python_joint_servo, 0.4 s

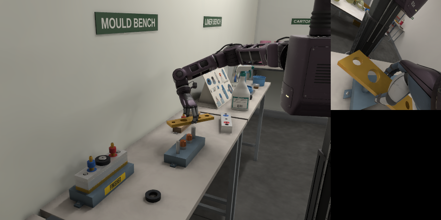R joints 81 60 -104 77 127 -81 -115, 425 -298 135, 0 0 -100, -53 85 0, 48, tips 12 8 105, 20 69 105, 5 69 105, -8 35 47, -18 35 43. Torso joints 757. Base. Camera 365 852 559, 14 -94 -32, -99 -15 0
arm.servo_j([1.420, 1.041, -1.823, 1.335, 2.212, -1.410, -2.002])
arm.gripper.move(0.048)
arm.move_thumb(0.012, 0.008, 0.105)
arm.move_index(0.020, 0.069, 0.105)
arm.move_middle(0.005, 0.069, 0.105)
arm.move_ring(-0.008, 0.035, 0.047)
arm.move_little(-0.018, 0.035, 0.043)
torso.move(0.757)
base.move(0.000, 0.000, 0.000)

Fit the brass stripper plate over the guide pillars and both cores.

arm.servo_j([1.617, 0.853, -2.138, 1.324, 2.317, -1.421, -2.229])
arm.gripper.move(0.033)
arm.move_thumb(0.015, 0.050, 0.091)
arm.move_index(0.018, 0.046, 0.100)
arm.move_middle(0.005, 0.047, 0.098)
arm.move_ring(-0.008, 0.035, 0.048)
torso.move(0.759)
